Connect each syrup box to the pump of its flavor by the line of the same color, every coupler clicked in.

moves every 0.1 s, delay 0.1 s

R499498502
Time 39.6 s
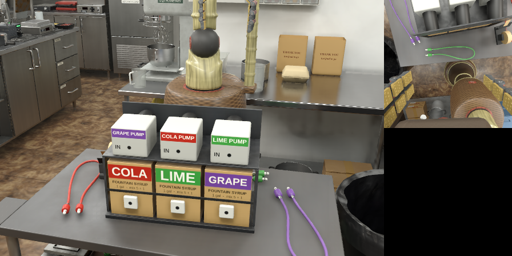C523 R525555570500600500404500530132e513476674

B503501500
B510504500
B519509500
B527512500
B532514500
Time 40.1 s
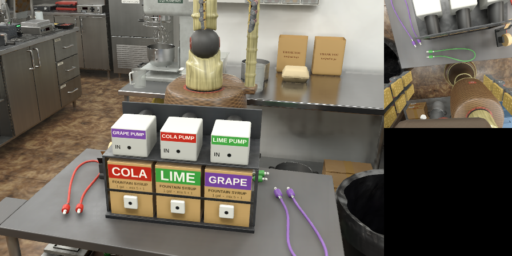C523 R525554564500600499404500530132e514476669

B535516500
B536516500
B533514500
B526512500
B518509500
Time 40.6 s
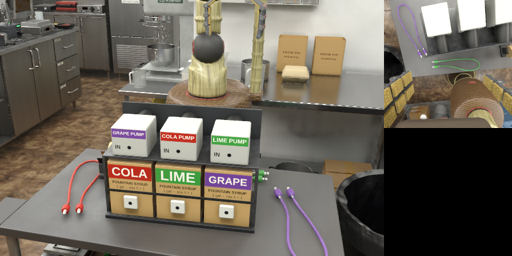C523 R528555543500600500404500530132e516476649

B510504500
hold
hold
R499499501
hold
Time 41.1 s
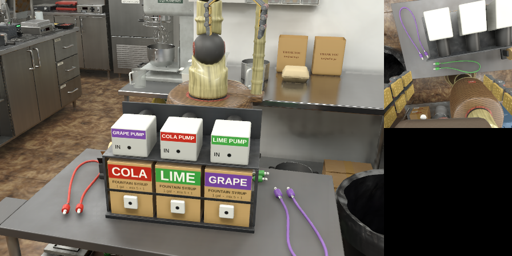C523 R528554541500600500404500530132e517475645

hold
hold
hold
hold
R485505500501509500460
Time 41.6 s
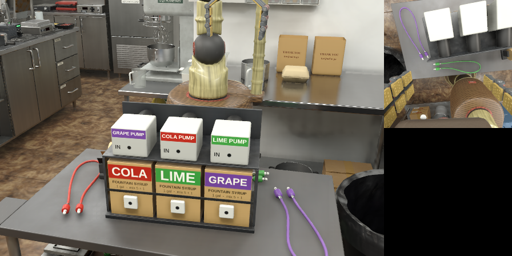C523 R528555540500600500404500530132e517476644

R469513497502518499460
R458518494503524498460
R454519494503527498500
R453520495502528499460
R453520496502528499460
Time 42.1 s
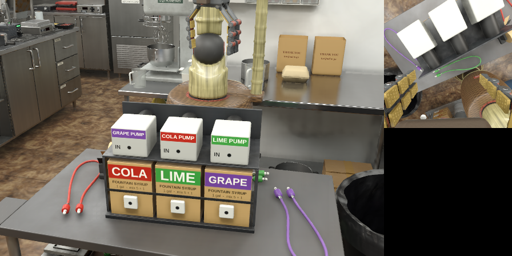C523 R510564537504600504423500564117e515477638

R454520496502528499460
R454521495501527498460
R453521495501526498460
R452521495501525498460
R453521495501524498460
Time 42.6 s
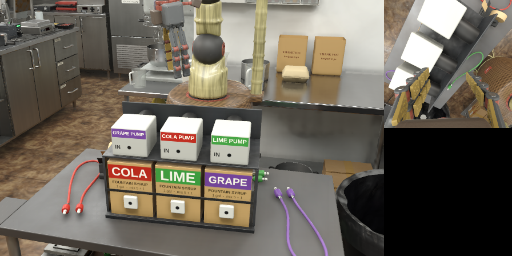C523 R485576533511599504465500594071e507480628

R454521496500524498462
R454522496500524499500
R454522496500523499500
R454522495499522498500
R455523495499521498500
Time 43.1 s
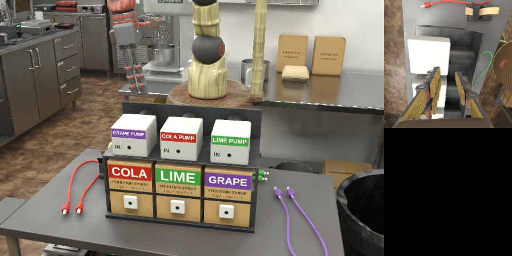C523 R459588530517599499509499600028e496485619

R456525495499521499500
R458527496499522499500
R459530496498522499500
R462532496498522499500
R464535495498522499500
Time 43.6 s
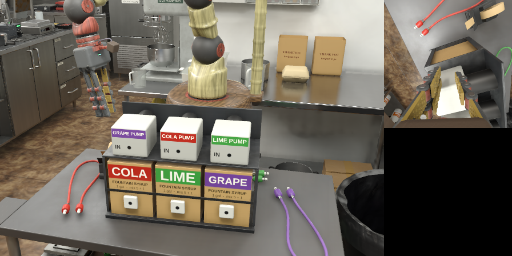C523 R436604527520598490548499588028e481492611

R467537495498522499500
R471540495498522499500
R473541495497522499500
R476543495497521500500
R479545496498521500500
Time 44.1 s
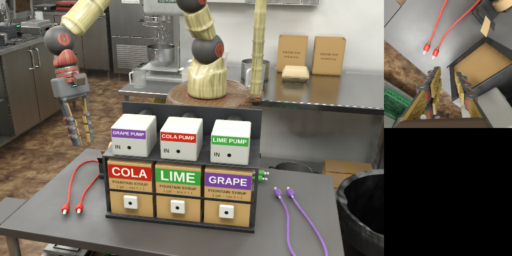C523 R418626524517596479579499561028e468503605

R481546495498521500500
R482546495497521500500
R482546495497520501500
R483544496497519501500
R486537496497516501500
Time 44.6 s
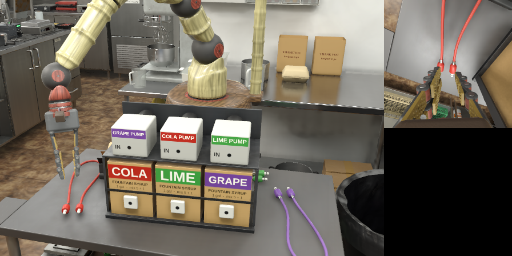C523 R406652521509595471596499527028e457516599

R489527497498513501500
R495513499499507501500
hold
R502498500
hold
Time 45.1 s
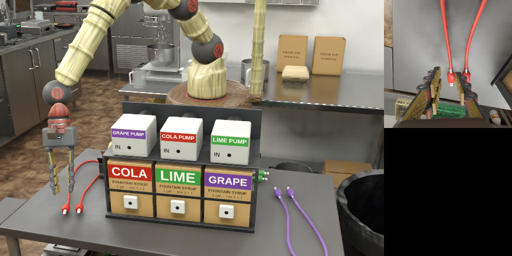C523 R402662520504595468599499512028e453524596

hold
R501498500
R502497500
R503496501
R502496501
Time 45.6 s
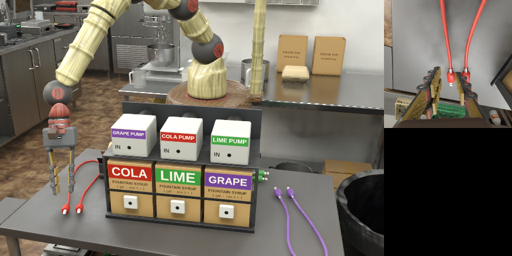C523 R402662520504595468599500512028e453524596

hold
hold
hold
R504507494
R507516488
R507520488
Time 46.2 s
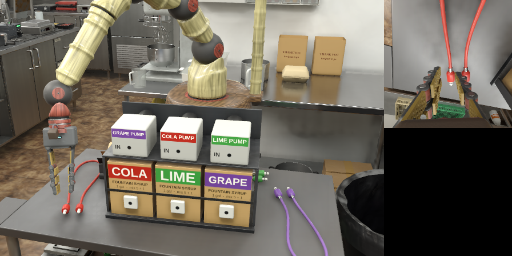C523 R403663519504595468599500512028e453524595

R504516492
R503514497499500500500
R502511500
R501506501
hold
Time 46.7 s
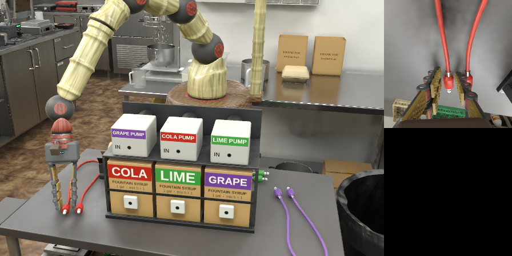C523 R404672515504594467599500512028e452531590

R503504501500500500472
hold
hold
hold
hold
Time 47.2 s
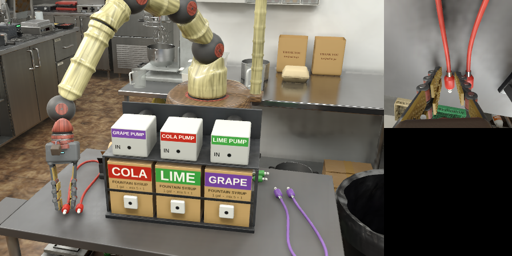C523 R404672515503594467599501511027e452531590

hold
hold
hold
hold
hold
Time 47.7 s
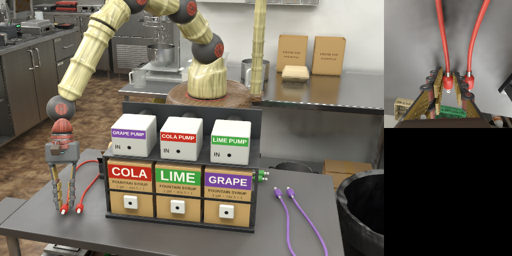C523 R403672515502594467599501512020e452531590

hold
hold
R504489501500498498500
R504474500500496498500
R499465496500491500500
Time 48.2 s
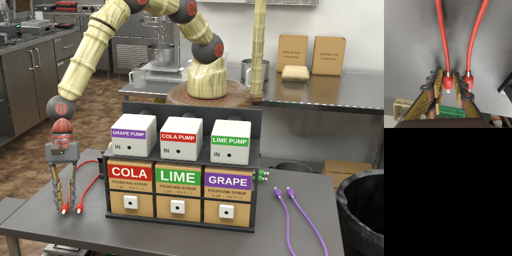C523 R404672515504595468599500513020e452531590

R497467494501485500500
R496472492501482500500
R495475490501481500500
R496477490501481500500
R498476490501481501500
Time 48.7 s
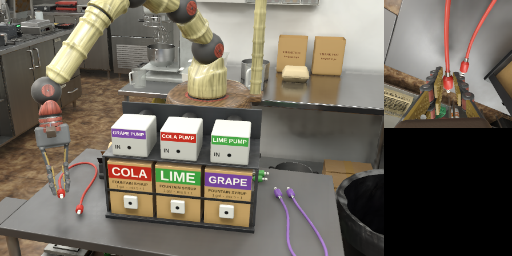C523 R402656511512595471592500539020e452527591

R501477490500481501500
R505477490500481500500
R508478490500481500500
R511479489500481500500
R514479488500481500500
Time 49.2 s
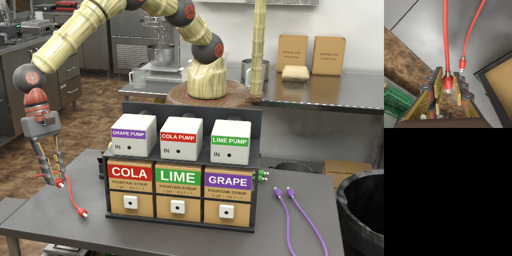C523 R403645505521595478573500569020e452528588

R517480489500481501500
R521481489500481501500
R524480488500481500500
R525481489500481500500
R524481488500481500500
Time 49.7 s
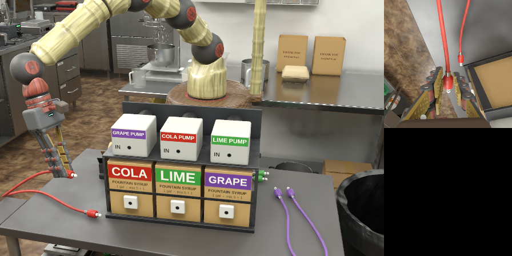C523 R412635498526596487543500590020e456529584

R524481489500481499500
R524482489500481499500
R525484489500481500500
R526489490500481500500
R527496492500481500500
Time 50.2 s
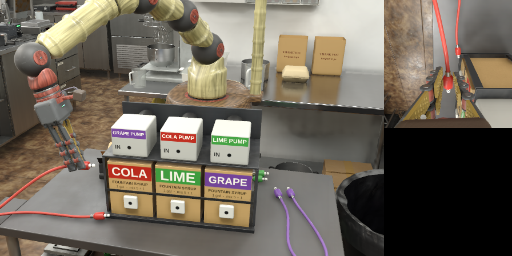C523 R425626491530595497508500600020e462530578

R528501493500482500500
R527507495500482500500
R525511496500481500500
R520514497500481500500
R516515497499481500500
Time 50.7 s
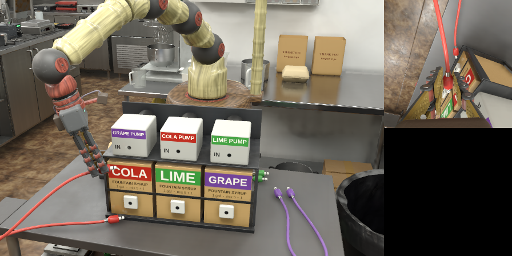C523 R439629487529596508473500596020e468533571

R511516497499481500500
R508517498500481500500
R507517498500481500500
R507518499499481500500
R506517499499482501500
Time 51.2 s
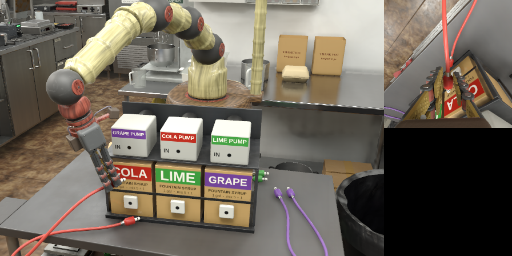C523 R445638485524595518440500580020e472542565

R507517499499482501500
R507517498500481500500
R506517498500481500500
R506518498500481500500
R507518499499481500500
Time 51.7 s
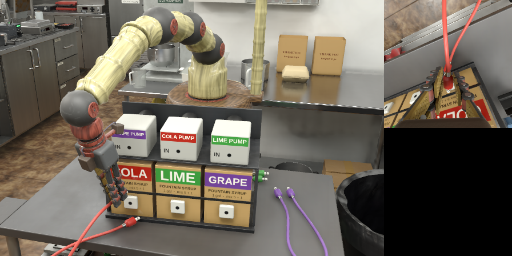C523 R448649483516596525416500554020e475550560

R506518499499481501500
R506515499499482501500
R506513499500485500500
R504510500500488500500
R501505500499493500500
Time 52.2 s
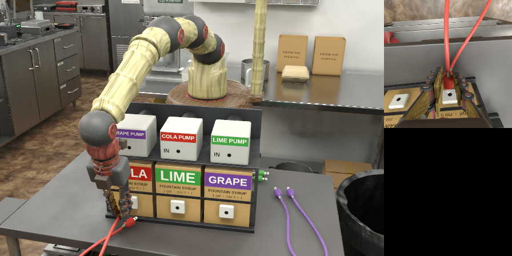C523 R451659482507596529403500523020e480556556

hold
hold
hold
R500498502
hold
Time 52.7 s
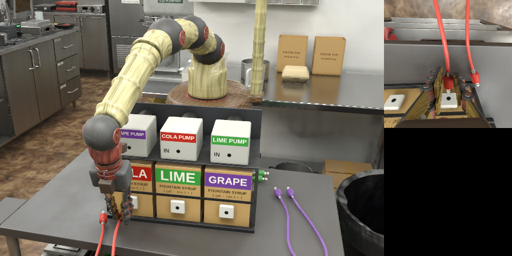C523 R452660481505596528401500517020e480557556

hold
hold
hold
hold
hold
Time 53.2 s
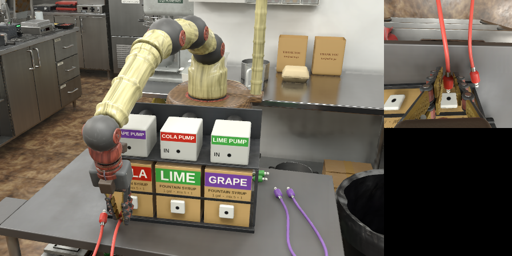C523 R452661481505596528402500517020e480557556

hold
hold
hold
hold
hold
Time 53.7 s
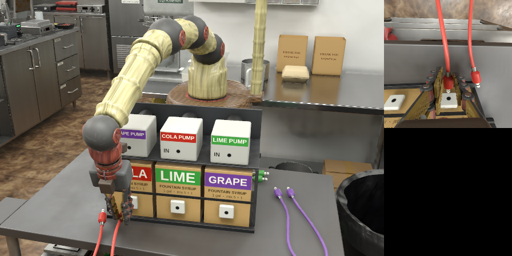C523 R452661481505596528402500517020e480557556

hold
hold
hold
hold
hold
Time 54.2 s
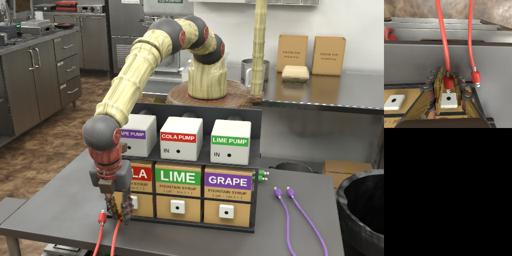C523 R452661481505596528402500517020e480557556

R502499510500499500500
R504499518500498500500
R504498519
R503497515
R501496510502500500500
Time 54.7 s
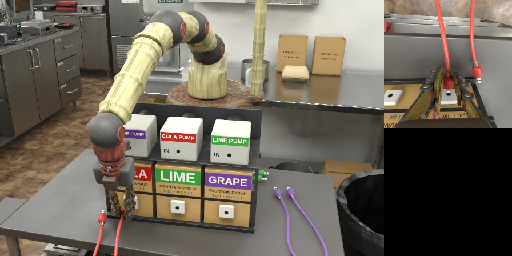C523 R453661487505596528401500516020e481550558

R500493507504500499500
hold
hold
R501495509502500500500
R502498512503500500500
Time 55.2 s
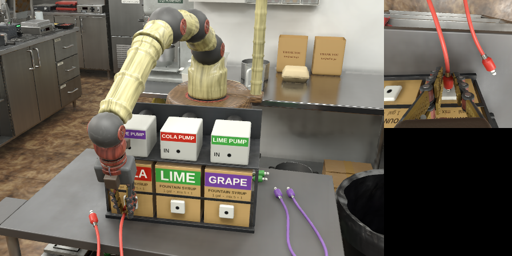C523 R453660488505595530401500515020e481548559

R502501513504500499500
R501503514504500499500
R502503517505500499500
R502504519505500499500
R502504521
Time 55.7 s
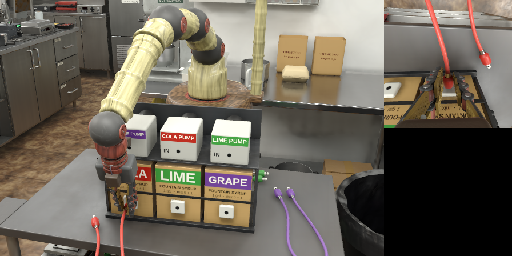C523 R454660490505594532401500515020e482547559

R501503519504500499500
R503504520506499498500
R504504520
R504503521
R504502522506500499500
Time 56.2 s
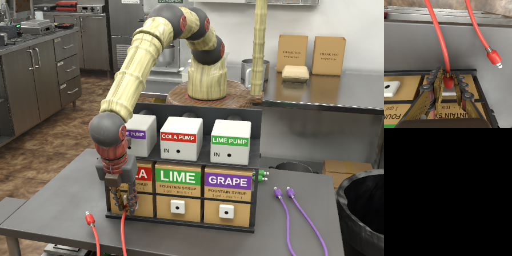C523 R454660491505594533401500515020e482545560

R503503522
R503503519
R502502513504499499500
R501501506501499499500
R500500501500499500500
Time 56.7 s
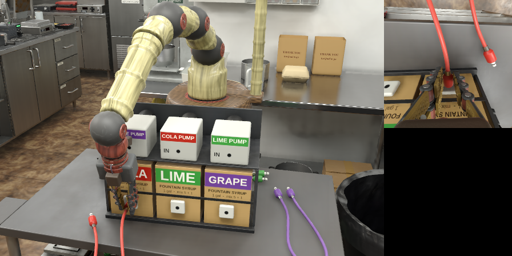C523 R454660492505594532401500516020e482545561

R499499496498499500500
R499499495
R498499496499499500500
hold
hold
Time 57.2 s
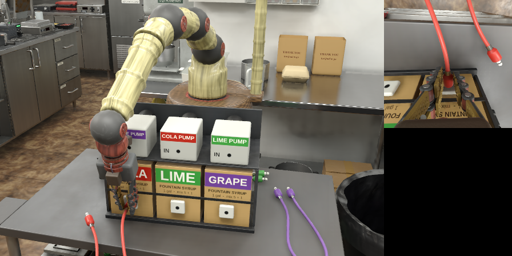C523 R454660492505595532401500516020e481548560

hold
hold
R499498495
R499498495498500501510
R499498497498500501508
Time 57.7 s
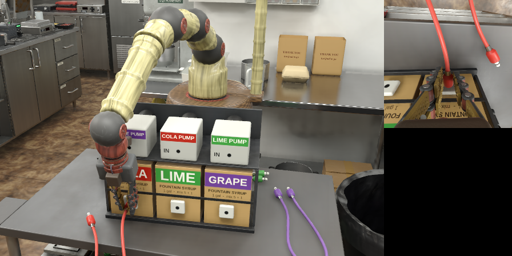C523 R454660492506594533401500516020e481549559

R500497500498500500500
hold
hold
R500488501
R499474496
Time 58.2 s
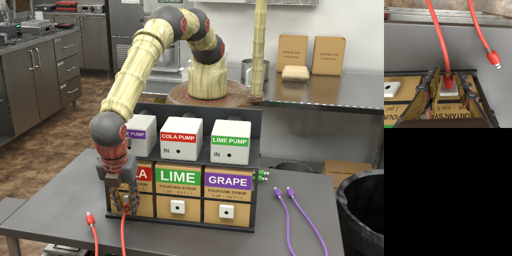C523 R454660491505595532401500516028e481548559

R502462492
R508457493
R514453495
R518450496
R520448497
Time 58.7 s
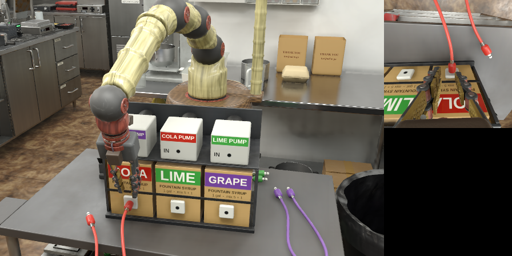C523 R457641488505595531401500516028e484539561

R521448497
R522450498
R524451499
R529455502501499499500
R534458505501498500500
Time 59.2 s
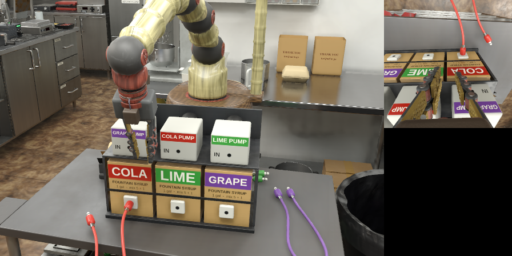C523 R469614486505595531401500516028e492528565

R540464509500498500500
R544470512500498500500
R546477515500497499500
R547483517500496499500
R548489519501496499500
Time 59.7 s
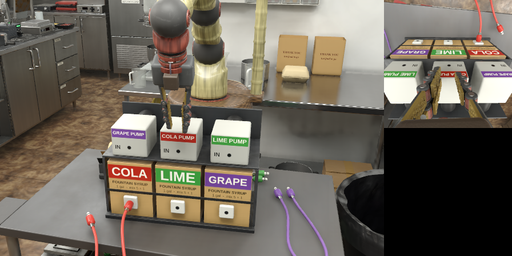C523 R492597490503595531401500511028e504514572

R549492520501497500500
R550494519500497500500
R550494520500496499500
R549496521501496499500
R549498520500497499500
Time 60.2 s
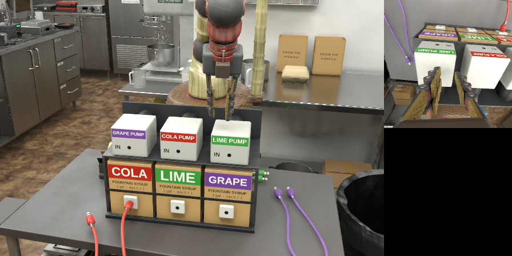C523 R519593500501595532400500504028e517505582

R549503520500497499500
R549506519500497499500
R547513519501497499500
R545519518500497499500
R541527517500497500500
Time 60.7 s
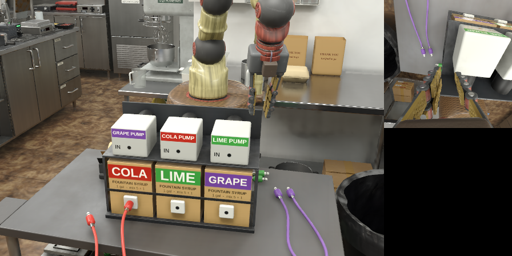C523 R547597510499595532400500497028e528501588

R538531515500497500500
R534537513500498499500
R529541512500498499500
R523545510
R519547508
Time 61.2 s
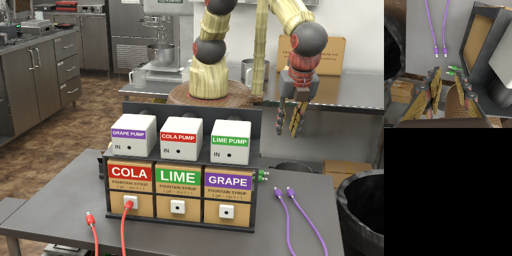C523 R567616518497594533400499492028e539506586

R515549506
R512550505499499499500
R510550505
R510550505
R508544504
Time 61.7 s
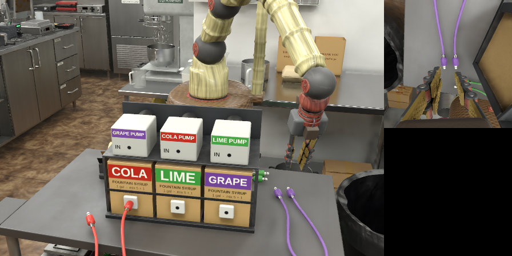C523 R576644520496594533400500491028e546518579

R506535504
R504519502
R501506502
hold
hold
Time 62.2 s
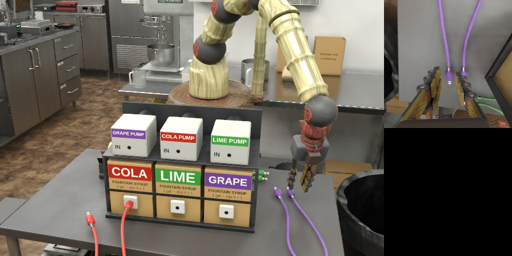C523 R579660521497595533400500491028e550527574

hold
hold
hold
R498498501
hold
hold
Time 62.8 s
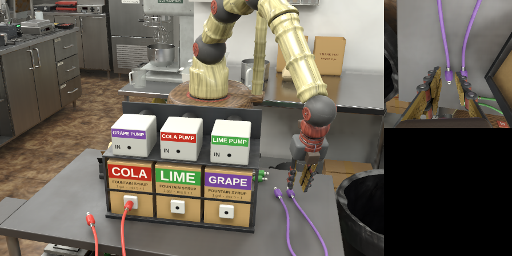C523 R579660521497595532400500491028e550527574

hold
R499509510
R498519517
R497522517
R498518511
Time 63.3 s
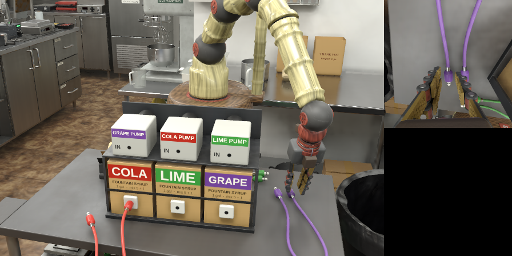C523 R578666526497595532400500491028e550528574

R499517507
R499514504
R499507501
R499502501
R499502501500500500472
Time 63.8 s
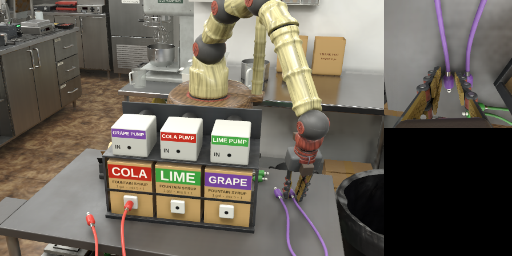C523 R578672528497595532400501491028e551531573

hold
Re504505493
R499502501500500501500
hold
hold
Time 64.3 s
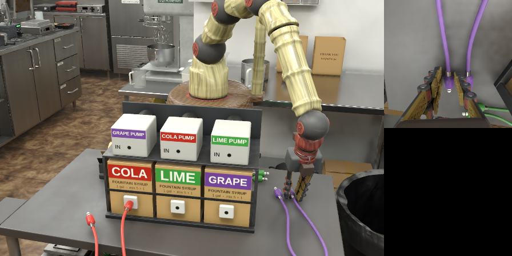C523 R578673528498595532401501490024e551531572

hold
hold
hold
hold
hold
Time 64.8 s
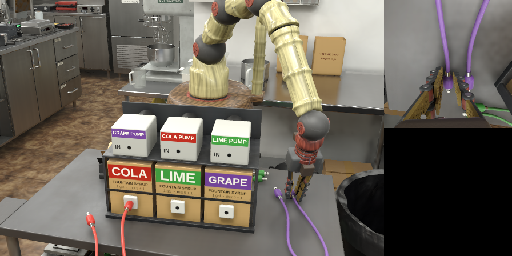C523 R578673527498595532401501490020e551531572

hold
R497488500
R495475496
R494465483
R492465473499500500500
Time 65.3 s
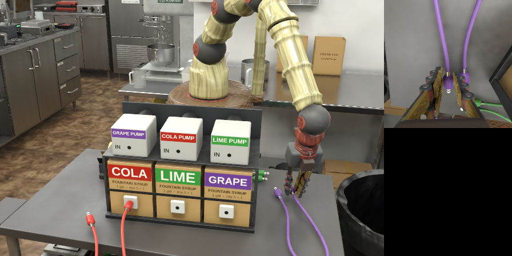C523 R577666525497595532400500490022e550528573

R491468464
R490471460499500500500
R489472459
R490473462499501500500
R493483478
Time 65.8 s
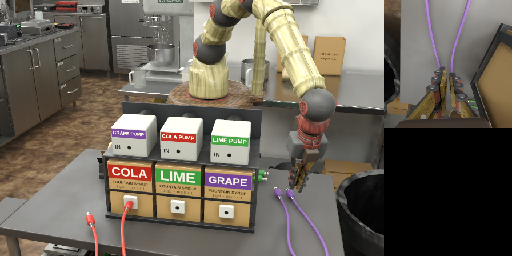C523 R572650504497595531400500491001e546528569

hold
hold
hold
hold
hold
